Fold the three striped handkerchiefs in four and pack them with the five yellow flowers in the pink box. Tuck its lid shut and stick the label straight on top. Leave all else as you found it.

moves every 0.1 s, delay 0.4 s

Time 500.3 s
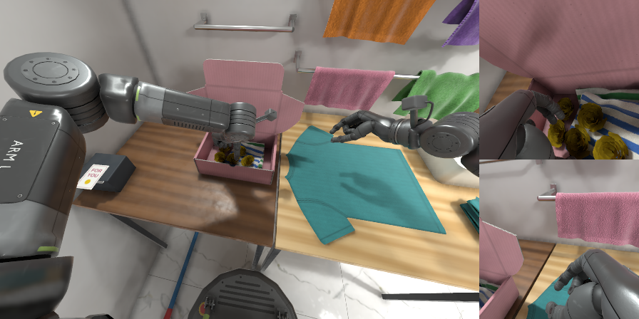C551 R570585343436574520521492597008t515530624i515564625m507544574r490540566l478539559e632558239 L491606350501600498547498412054t515488625i524419626m507419625r491460566l479461560e429532312 E508542

L495491499
hold
hold
hold
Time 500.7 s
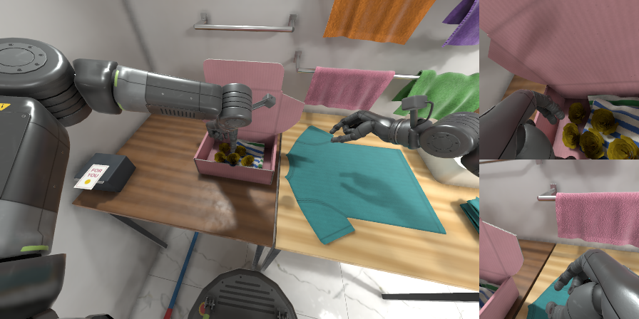C551 R570585343436574520521492597008t515530624i515564625m507544574r490540566l478539559e632558239 L488596349501600498547498412054t515488625i524419626m507419625r491460566l479461560e425528310 E508542

hold
L490497499502503498500
L479494499503505496500
L465491499504508494500
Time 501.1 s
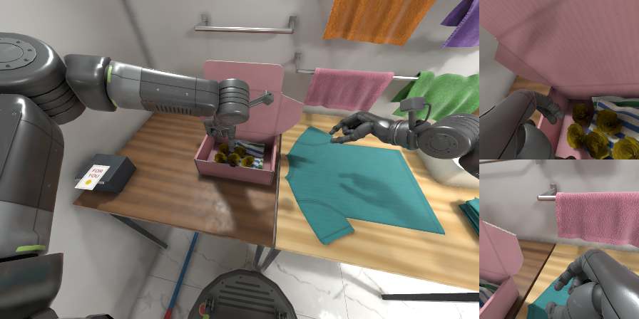C551 R570586343436574520521492597008t515530624i515564625m507544574r490540566l478539559e632558239 L487595349501600498547498412054t515488625i524419626m507419625r491460566l479461560e424526310 E508542

L457490500505510493500
L452489501506512492500e436508466
L453490502506513491500e436513460
L454490503506513490500e440517455
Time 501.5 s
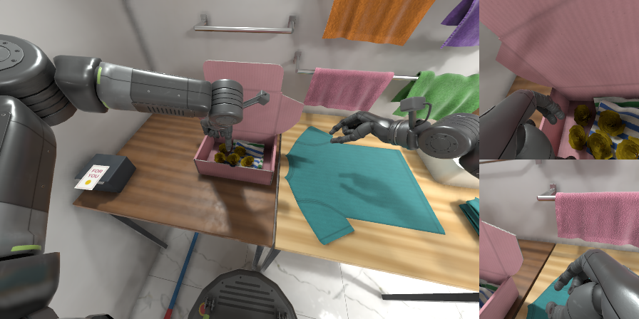C551 R570586343436574520521492597008t515530624i515564625m507544574r490540566l478539559e632558239 L484594349503600500544499410054t515488625i524419626m507419625r491460566l479461560e418526308 E508542

L456491505506513490500e447522454
L458493506505512489500e456521454
L461495508504512488500
L463495510503512487500
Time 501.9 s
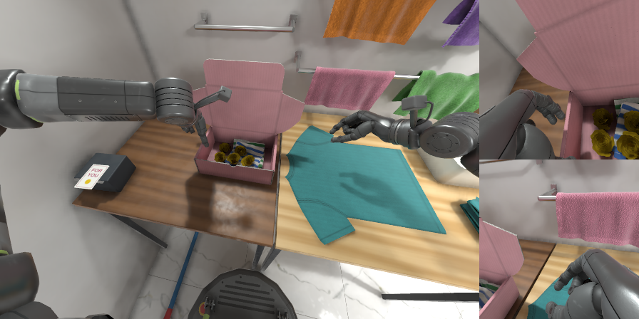C551 R570585343436574520521492597008t515530624i515564625m507544574r490540566l478539559e633558239 L467590350514599506529501404054t515488625i524419626m507419625r491460566l479461560e394529296 E508542

L466496511502512487500
L468496513502512487500
L469497515502512487500
L469497517502512487500
